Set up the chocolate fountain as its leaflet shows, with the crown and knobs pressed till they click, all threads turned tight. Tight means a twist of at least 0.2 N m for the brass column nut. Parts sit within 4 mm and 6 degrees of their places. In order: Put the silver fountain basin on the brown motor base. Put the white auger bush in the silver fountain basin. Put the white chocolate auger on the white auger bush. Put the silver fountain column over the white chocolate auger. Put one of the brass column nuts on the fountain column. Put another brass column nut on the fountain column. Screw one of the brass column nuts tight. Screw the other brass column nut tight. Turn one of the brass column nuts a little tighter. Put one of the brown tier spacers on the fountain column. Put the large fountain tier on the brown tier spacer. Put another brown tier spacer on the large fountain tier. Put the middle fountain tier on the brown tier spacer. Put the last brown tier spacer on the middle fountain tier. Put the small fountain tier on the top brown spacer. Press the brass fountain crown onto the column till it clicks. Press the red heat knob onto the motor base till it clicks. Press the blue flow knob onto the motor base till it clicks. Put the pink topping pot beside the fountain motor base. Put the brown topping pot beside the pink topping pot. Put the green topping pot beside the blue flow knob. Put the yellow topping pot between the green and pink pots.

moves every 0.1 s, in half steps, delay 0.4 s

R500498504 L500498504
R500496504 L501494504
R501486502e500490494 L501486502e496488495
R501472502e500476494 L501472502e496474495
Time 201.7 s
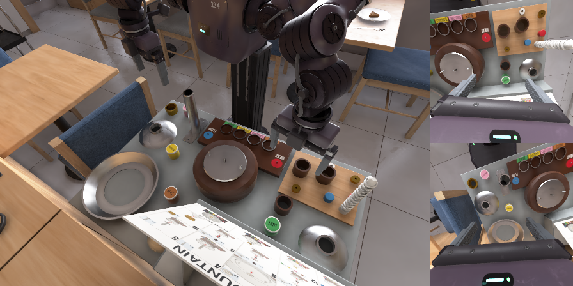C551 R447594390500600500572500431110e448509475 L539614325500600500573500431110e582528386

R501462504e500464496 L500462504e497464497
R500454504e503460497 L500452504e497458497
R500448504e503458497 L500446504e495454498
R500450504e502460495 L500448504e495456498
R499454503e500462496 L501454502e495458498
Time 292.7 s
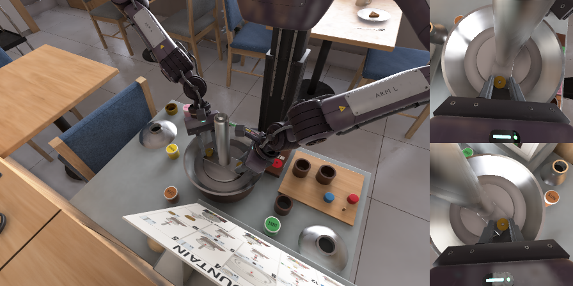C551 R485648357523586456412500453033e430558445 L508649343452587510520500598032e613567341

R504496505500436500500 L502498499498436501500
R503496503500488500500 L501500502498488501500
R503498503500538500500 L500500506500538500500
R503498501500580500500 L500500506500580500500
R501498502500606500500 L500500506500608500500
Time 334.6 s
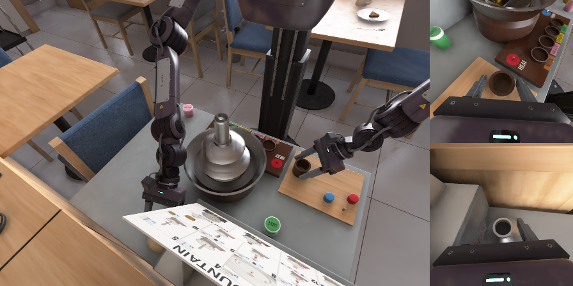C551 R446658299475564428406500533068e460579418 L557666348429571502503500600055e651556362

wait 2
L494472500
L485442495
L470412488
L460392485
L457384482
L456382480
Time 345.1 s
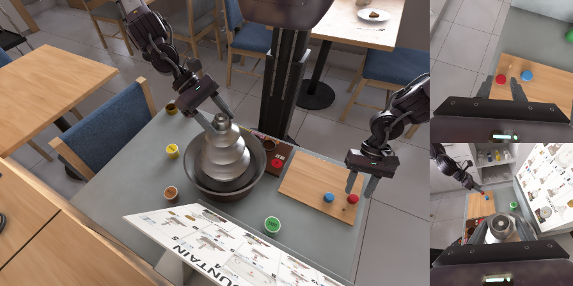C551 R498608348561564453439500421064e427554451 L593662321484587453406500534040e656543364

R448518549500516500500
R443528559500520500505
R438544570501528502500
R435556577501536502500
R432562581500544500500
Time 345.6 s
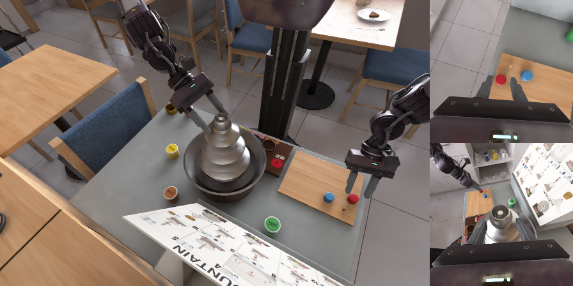C551 R491610355557564449434500425064e426553461 L593662321484587453406500534040e656543364

R432566583500548500500
R434566586501550502500
R434566588503550501500
R435562590502552499500
R436558592500552500500
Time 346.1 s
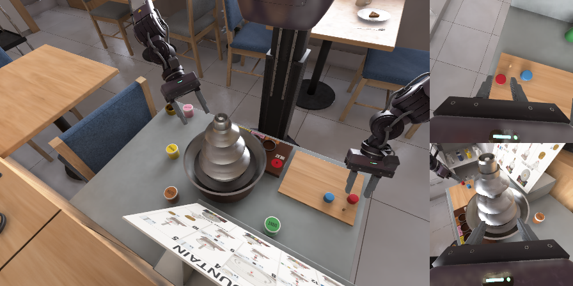C551 R475623373538564434414500450069e427551484 L593662321484587453406500534040e656543364

R436554598501550502500
R437550602501546502500
R440546603501542502500
R443542604500538500500
R445542606500532500500
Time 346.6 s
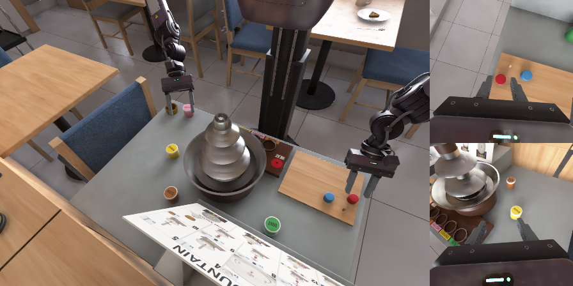C551 R458641398503566425400500495069e433543501 L593662321484587453406501534040e656543364

R449540598501524502500
R462536571
R476530545
R491516521
hold
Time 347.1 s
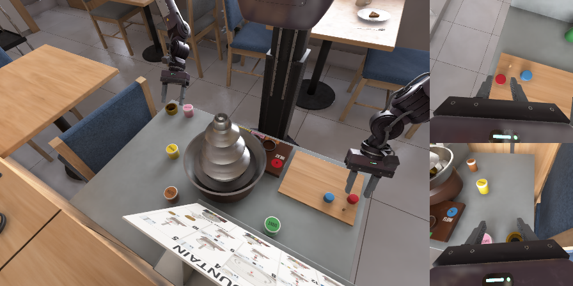C551 R441654430476567430405499532069e435542504 L593662321484587453406501534040e656543364

hold
hold
hold
R502500499
hold
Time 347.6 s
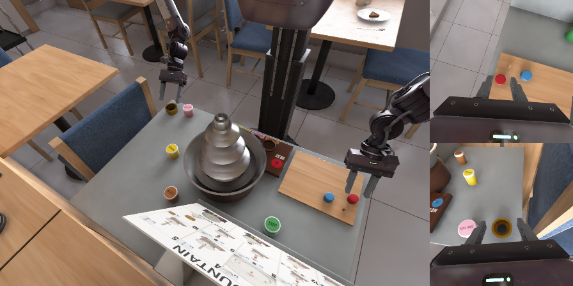C551 R438658436475567430406499533069e435543504 L593662321484587453406501534040e656543364

hold
hold
R498518494499502498500
R495536491499502496500
R495542491e496542478
R497538492500500500475
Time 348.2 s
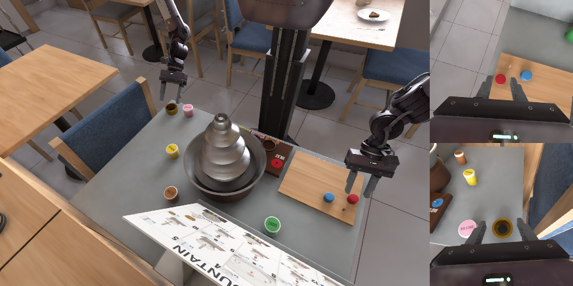C551 R438659436475567430406499533069e435543504 L593662321484587453406501534040e656543364

R497524492
R501510502500500500500
hold
hold
R501500502
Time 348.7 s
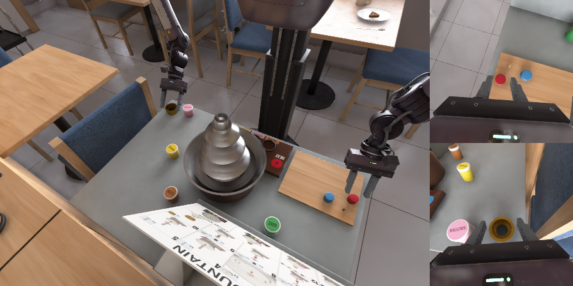C551 R437668433475567430406500534069e434551500 L593662321484587453406501534040e656544364

hold
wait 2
R501472497
R505442492
R519418476500492500500
R532404460498484501500
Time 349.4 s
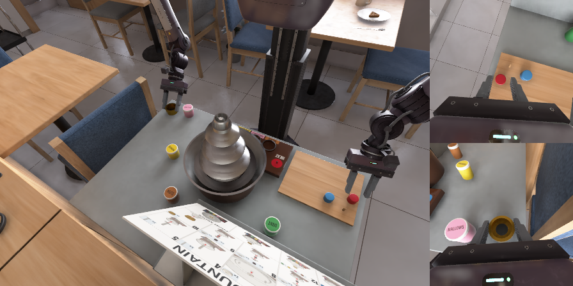C551 R437668433475567430406500534054e434553500 L593662321484587453406501534040e656543364

R544402445498474501500
R552408432500464500500
R558416425499458498500
R562422424499454498500
R563424421500450500500
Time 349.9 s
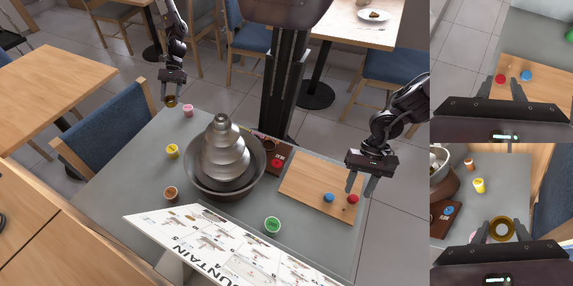C551 R442650426481567428403500526054e435539505 L593662321484587453406501534040e656543364

R563424421500446500500
R563426421500446500500
R563426423499448498500
R562426424499448498500
R562426424500450500500
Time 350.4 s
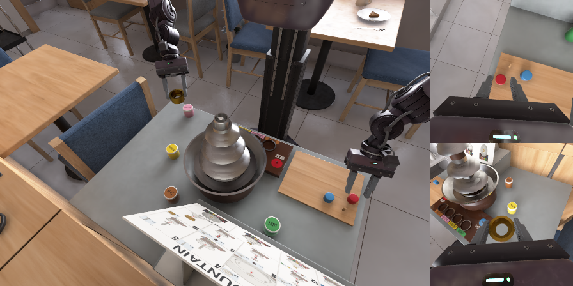C551 R457627405512567427401500484054e438528510 L593662321484587453406501534040e656543364

R562426424500454500500
R560426425500458500500e467556387
R560426425500464500500e474540371
R561428422500472500500e483524368
R562432420500484500500
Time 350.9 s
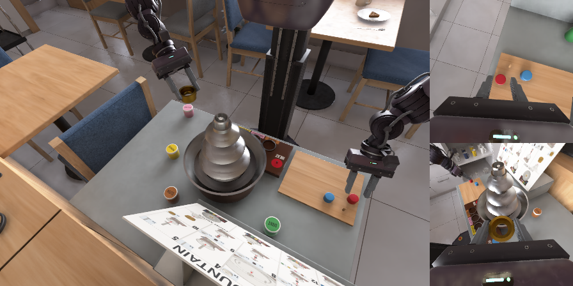C551 R474607383546566441421500439054e431540499 L593662321484587453406501534040e656543364

R561438418
R554460427498500501500
R544484441
R527514464
R512530485
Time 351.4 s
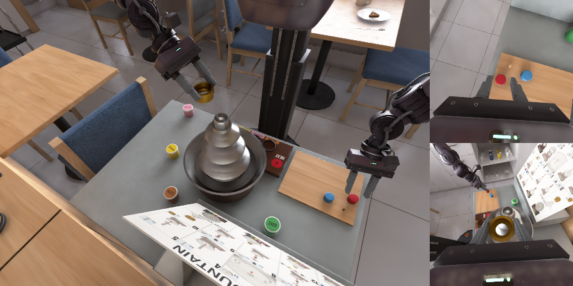C551 R490588360560567455439501421054e425550465 L593662321484587453406501534040e656543364

R502526499
R499508503
hold
hold
hold
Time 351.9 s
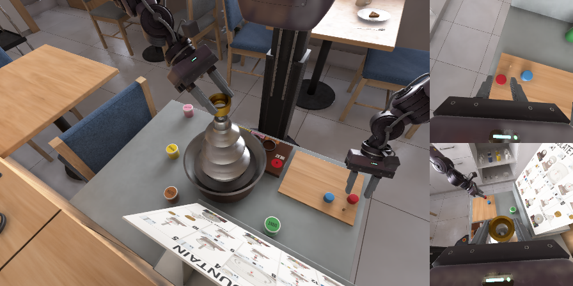C551 R498589348559567455439500421054e428552448 L593662321484587453406500534040e656543364

hold
R498498505
R496496506
hold
R500498504
hold
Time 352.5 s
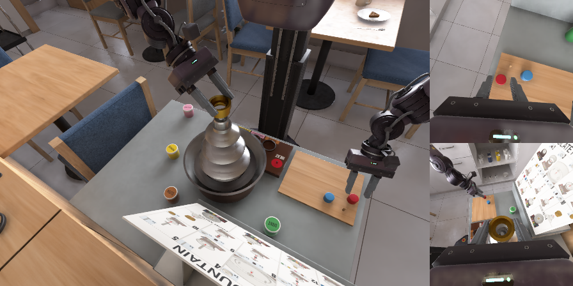C551 R498589348559567454439500421054e428553448 L593662321484587453406500534040e656543364

hold
R501512504
R503526503
R503530503
R501528504
R500526504
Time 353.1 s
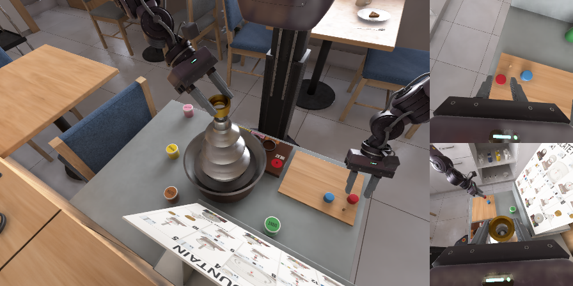C551 R498590348559566454439500421054e428553448 L593662321484587453406500534040e656543364

R497524503
R496522501
R494522502
R492530501
R492538501
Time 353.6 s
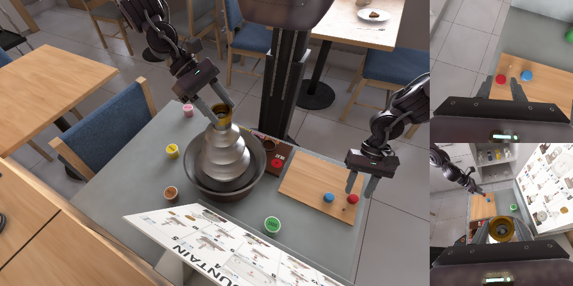C551 R499598348559567454439500421054e428556449 L593662321484587453406500534040e656543364

R491540499
hold
hold
R494518502 L495512493500500500500
R498502505 L495526487501500502500
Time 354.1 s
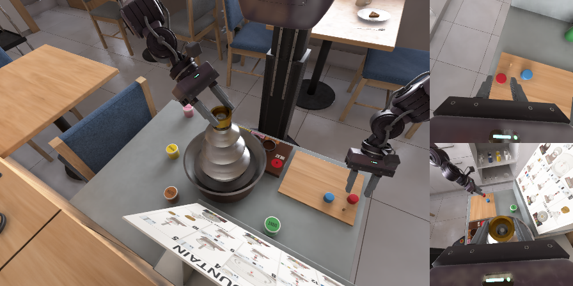C551 R498599348560564453439499421054e429557449 L594662321484587453406500534040e656544364

R500498504 L496530489
L499524496498500501475
L499514503
L501506504
hold
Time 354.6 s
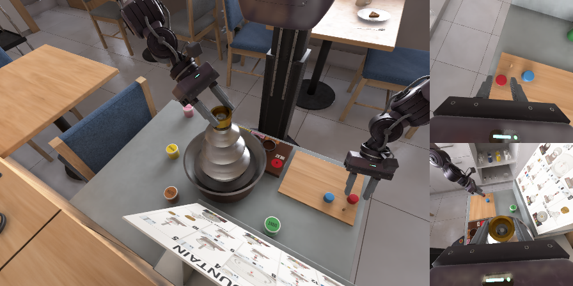C551 R498599348560565453439499421054e428557450 L593665320483587453406500534040e655546364

L499500503
hold
hold
hold
hold
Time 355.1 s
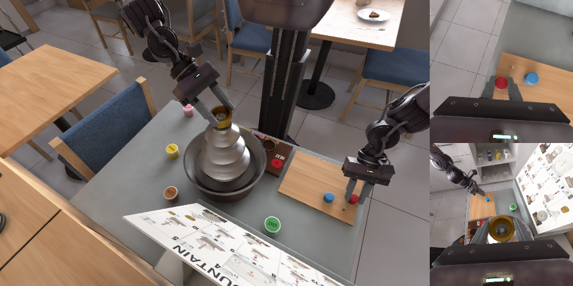C551 R498599348559566454439499421054e428557449 L593669319483586452406500534026e654549363

R500500504504500500514 L490486514
L476474528
R500502504 L455470551
L433472574
L414474585e485532488
R496498506 L401474584e474554486
R481488518 L390476571500500500500e462572484
R465480532500500500490 L388482565e450586486
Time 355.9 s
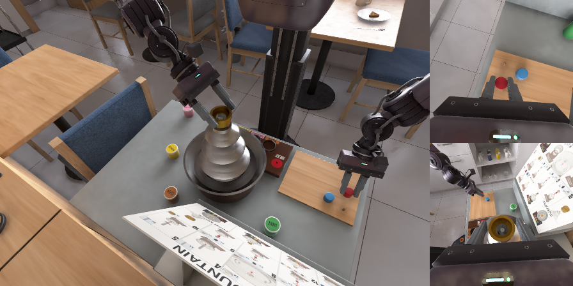C551 R499599348559566454439500421068e429557449 L586664327483586453406500534026e655550363

R451486552 L382482556
R442500573 L388484550
R441522588501502504500 L413494536
R445540595505506509500 L446504526
R452554595508506510500 L475506513
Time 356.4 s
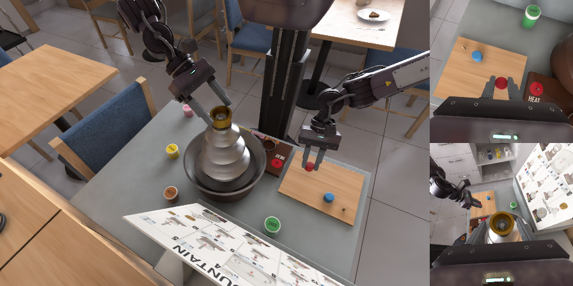C551 R495597351559567455439500421068e427555453 L561658345483587453406500534026e647564360

R455560593510506511500
R458564594511508513500 L503500501
R460566594512508515500
R460568594512508515500
R460570594512510515500
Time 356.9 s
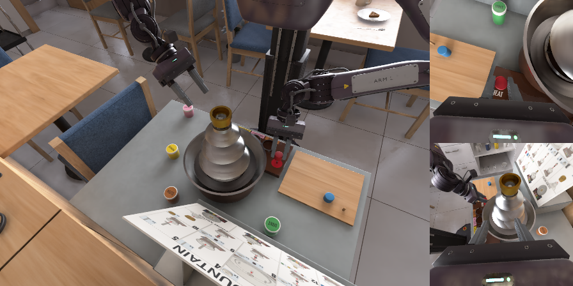C551 R479605375554571455436500423058e426549479 L541657354483586453406500534026e633579359

R462570593513510512500
R464570592513508512500
R465574590511508513500
R468578586510508511500
R473582576510506509500
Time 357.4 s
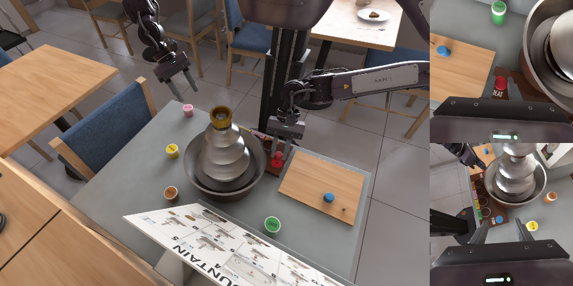C551 R468623401541582460430499429058e431540499 L541657354483586453406500534026e633580359

R479584563507504508500
R490576538504504505500
R499558515
R503532503
R503508501 L503500501
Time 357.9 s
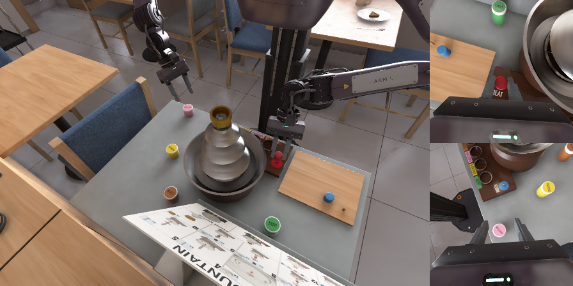C551 R459647426529590467425500434058e435535505 L541657354483586453406500534026e633580359

hold
hold
hold
hold
R504498499 L504500500
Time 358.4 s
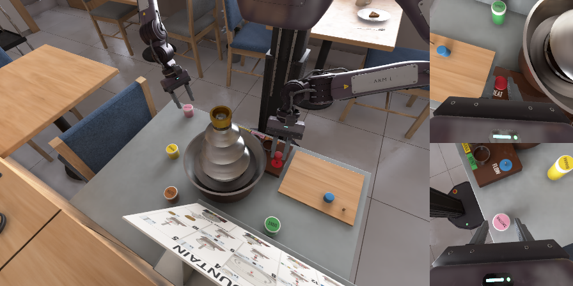C551 R458658429527591467424499435058e434539503 L541657354483586453406500534026e633580359

L504502500
R504498499
L503500501
hold
hold
L503512501
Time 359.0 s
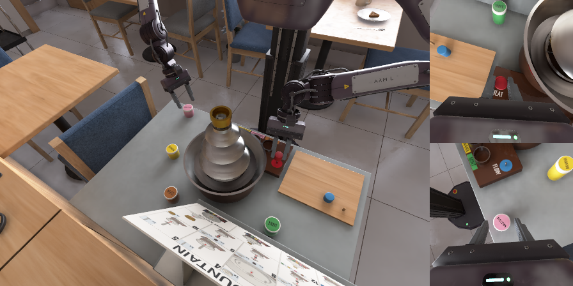C551 R458658429527591467424499435058e434539503 L541657354483586453406500534026e633579359

L503524503
L503528501
L502526499
L503514501
L505508502
hold
